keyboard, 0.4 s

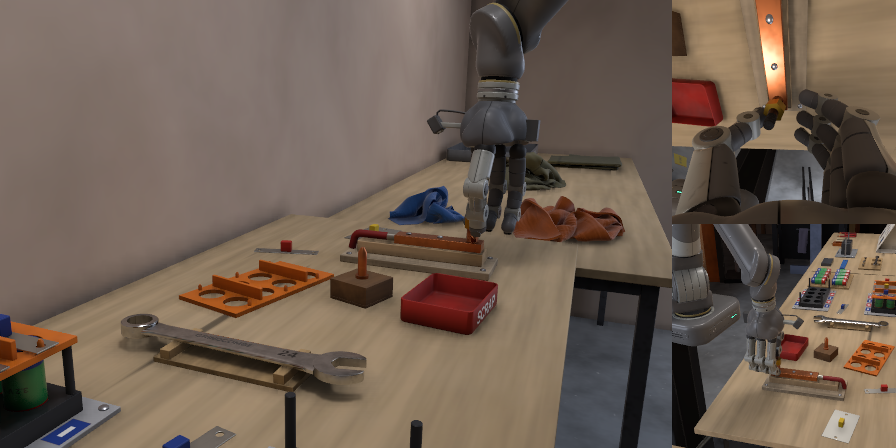R 229 205 913, -6 99 -9, 49 11 86, 37, tips 0 -33 177, 30 28 178, 0 28 178, -30 28 178. Camera 286, 0 23 97, 100 -1 0

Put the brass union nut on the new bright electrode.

> a16 r3 s6 i4 l3 x3 thumb 0 1 0
